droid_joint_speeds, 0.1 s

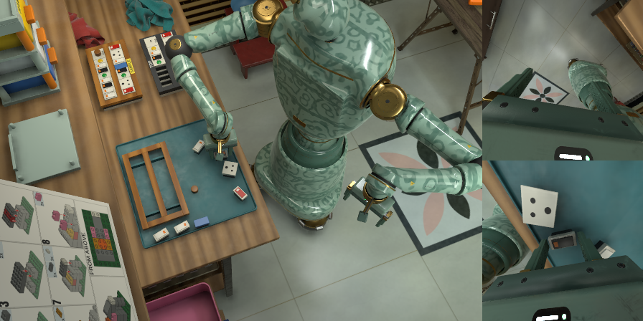R joints 86 36 -100 112 -137 93 -6, 426 -133 798, 1 -1 -100, 84 -54 2, 57. L joints 63 93 -43 135 138 -118 83, 329 379 987, 0 0 -100, 0 -100 0, 110. Torso joints 269. Base. Camera 929 444 2214, -34 -32 -89, -70 72 1

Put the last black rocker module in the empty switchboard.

[0.00, 0.00, -0.01, 0.00, 0.00, -0.01, -0.05, 0.48, 0.00, 0.00, 0.00, 0.00, 0.00, 0.00, 0.00, 0.00, 0.000, 0.000, 0.000, 0.00]
